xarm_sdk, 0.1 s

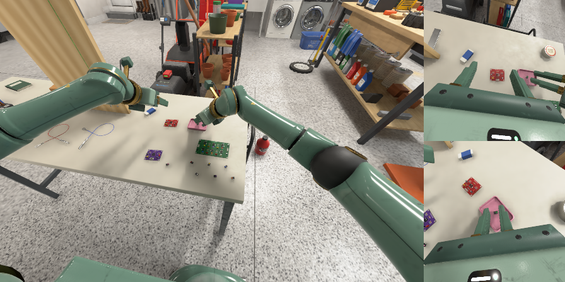R 641 151 45, 32 63 -71, 89 -46 -1, 20. L 616 307 122, 71 -3 -71, -4 -100 0, 73. Camera 195 15 450, 64 12 -76, 19 -98 0
right.set_servo_cartesian([641.5, 150.8, 45.1, -179.5, -45.0, 62.0])
right.set_gripper_position(154)
left.set_servo_cartesian([615.8, 307.1, 122.4, 179.7, -45.0, -2.0])
left.set_gripper_position(562)

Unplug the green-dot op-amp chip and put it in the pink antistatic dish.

right.set_servo_cartesian([632.7, 135.0, 70.5, -179.5, -45.0, 62.2])
right.set_gripper_position(192)
left.set_servo_cartesian([615.6, 307.0, 122.5, 179.8, -45.0, -2.0])
